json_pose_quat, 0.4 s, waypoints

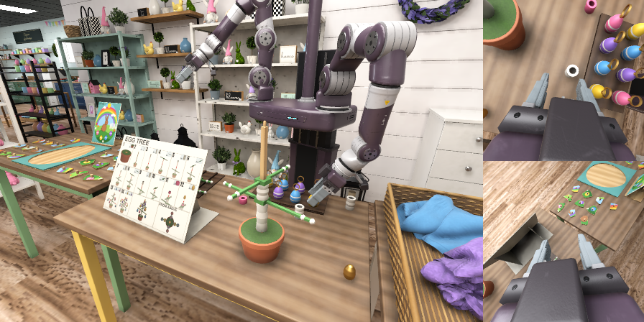R 354 -416 1225, 68 -30 -66, -40 -91 0, 56. L 288 271 866, 27 -51 -82, -89 -46 -1, 56. Base. Camera 934 618 1269, -63 -68 -36, -73 68 -1
{"right": {"position": [0.354, -0.416, 1.225], "rotation": [0.086, 0.893, -0.188, 0.401], "gripper": 0.056}, "left": {"position": [0.288, 0.271, 0.866], "rotation": [0.154, 0.815, -0.495, 0.259], "gripper": 0.056}, "base": [0.000, 0.000, 0.000]}

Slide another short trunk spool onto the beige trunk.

{"right": {"rotation": [0.087, 0.892, -0.188, 0.401]}, "left": {"position": [0.273, 0.259, 0.833], "rotation": [0.216, 0.764, -0.526, 0.305]}}
